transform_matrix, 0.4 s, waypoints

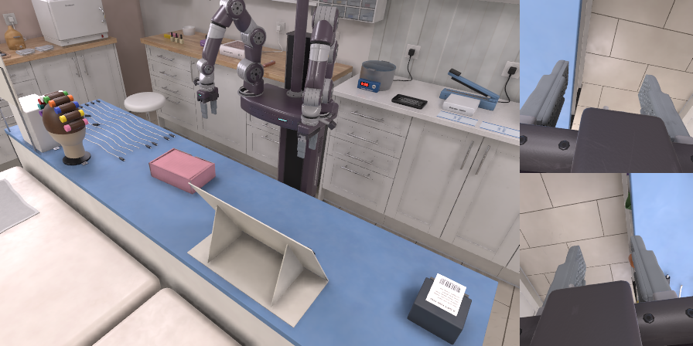R 269 -272 164, -1 0 -100, 100 1 -1, 50. L 265 269 163, 1 1 -100, -100 -1 -1, 76. Base. Camera 1318 836 860, -66 -50 -57, -61 79 2
right matrix: -0.006 1.000 -0.009 0.269 1.000 0.006 0.005 -0.272 0.005 -0.009 -1.000 0.164; gripper: 0.050
left matrix: 0.009 -1.000 0.009 0.265 -1.000 -0.008 0.007 0.269 -0.007 -0.010 -1.000 0.163; gripper: 0.076
base: 0.000 0.000 0.000

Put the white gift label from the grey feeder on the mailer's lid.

right matrix: -0.006 1.000 -0.008 0.268 1.000 0.006 0.003 -0.271 0.003 -0.008 -1.000 0.164
left matrix: 0.009 -1.000 0.011 0.264 -1.000 -0.009 0.006 0.270 -0.006 -0.011 -1.000 0.162
base: -0.025 0.120 -0.005
